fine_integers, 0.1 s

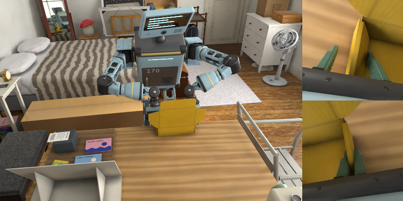R 522 -66 842, 56 2 -83, 5 -100 1, 9. L 514 160 836, 55 1 -84, 4 -100 1, 64. Base. Camera 1683 -152 1767, -84 4 -54, 7 100 -3
52195,-6557,84200,-29983,-724,-9154,884,51362,15961,83615,-30091,-697,-8972,6382,0,0,0

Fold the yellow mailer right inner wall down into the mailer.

52199,-6548,84110,-30004,-753,-9125,639,51364,15960,83616,-30083,-695,-8943,2382,3,-6,0
